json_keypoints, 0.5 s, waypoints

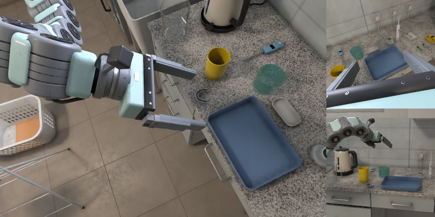R 782 175 333, 34 78 -53, 94 -34 10, 110. Base. Camera 923 80 695, -38 8 -92, 41 91 -8
{"arm": {"points": [741.8, 81.9, 396.7, 721.2, 197.3, 326.9, 842.9, 153.5, 339.5]}, "base": [0.0, 0.0, 0.000]}

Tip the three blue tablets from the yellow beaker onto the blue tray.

{"arm": {"points": [642.8, 165.3, 277.5, 607.3, 278.7, 210.4, 732.7, 244.4, 212.1]}, "base": [0.0, 0.1, 0.000]}
